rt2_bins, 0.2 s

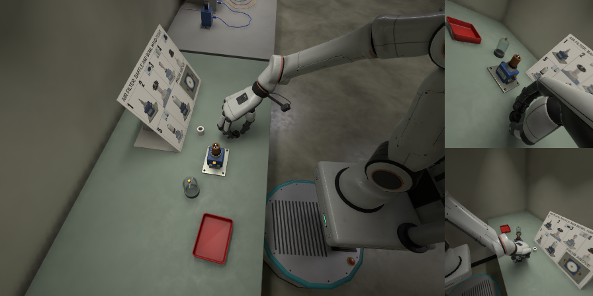R 501 -217 22, 0 1 -100, 95 32 0, 32, tips 21 40 177, 34 93 178, 9 95 178, -14 60 82, -31 58 74. Base. Camera 543 300 722, 2 -53 -85, -100 -5 1

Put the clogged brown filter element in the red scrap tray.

0 128 129 129 128 128 128 188 128 130 128 128 126 128 128 125 127 128 127 132 128 128 132 128 128 128
